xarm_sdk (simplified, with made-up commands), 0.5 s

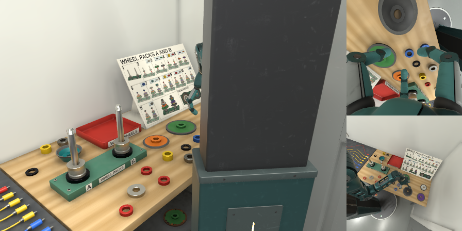R 358 8 108, -1 1 -100, -97 26 1, 65, tips 0 -41 148, 35 20 148, -35 20 148. Base. Camera -628 198 541, 91 -6 -41, -7 -100 -1
arm.set_servo_cartesian([357.9, 8.0, 107.8, 179.6, 0.2, -104.9])
arm.set_gripper_position(375)
arm.move_thumb(0.0, -41.1, 147.6)
arm.move_index(35.4, 20.5, 147.8)
arm.move_middle(-35.2, 20.3, 148.3)
base.move(0.0, 0.0, 0.0)

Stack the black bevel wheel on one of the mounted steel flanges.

arm.set_servo_cartesian([394.7, -69.8, 54.5, 180.3, 0.0, -115.6])
arm.move_thumb(0.0, -41.3, 148.1)
arm.move_index(35.1, 20.7, 148.6)
arm.move_middle(-35.3, 20.8, 148.4)
base.move(0.1, 0.0, 0.0)
